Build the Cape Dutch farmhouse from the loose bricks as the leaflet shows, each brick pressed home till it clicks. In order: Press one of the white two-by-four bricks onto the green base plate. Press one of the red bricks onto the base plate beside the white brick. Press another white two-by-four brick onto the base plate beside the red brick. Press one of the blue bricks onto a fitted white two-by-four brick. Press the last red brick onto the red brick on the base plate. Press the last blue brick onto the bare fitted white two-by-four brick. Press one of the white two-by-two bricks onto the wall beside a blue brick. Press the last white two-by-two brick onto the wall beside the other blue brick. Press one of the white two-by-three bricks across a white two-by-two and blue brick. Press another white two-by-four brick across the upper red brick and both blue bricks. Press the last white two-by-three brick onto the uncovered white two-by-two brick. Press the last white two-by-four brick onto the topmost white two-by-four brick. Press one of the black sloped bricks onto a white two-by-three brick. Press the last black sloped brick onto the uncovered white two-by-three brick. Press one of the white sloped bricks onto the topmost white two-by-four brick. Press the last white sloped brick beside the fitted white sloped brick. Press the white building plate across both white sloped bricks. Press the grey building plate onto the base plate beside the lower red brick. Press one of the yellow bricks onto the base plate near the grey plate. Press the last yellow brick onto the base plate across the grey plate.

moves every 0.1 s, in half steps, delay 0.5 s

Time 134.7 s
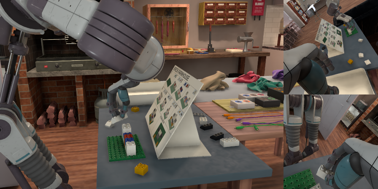C515 R474585494500600501422499562015t522542651i534576654m509578655e485505373 L483531635500600500458500591046t521475653i533409655m509409654e368496679

R523546455496446501500t500515496i499493498e521524524
R515554472496452501500e524530529
R508550487496468499500
R503538496496484499500
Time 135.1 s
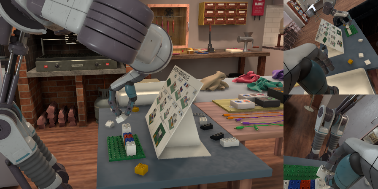C515 R479579481500600501404499529015t522541652i534575654m509578655e486501372 L483531635500600500458500591046t521475653i533409655m509409654e368496679

R501534496498496498500t501512496i500498499m499491496
Rt500508498i500501501m499494498
Rt499504499i500504502m500496499
Rt499502499i501506502m500498500
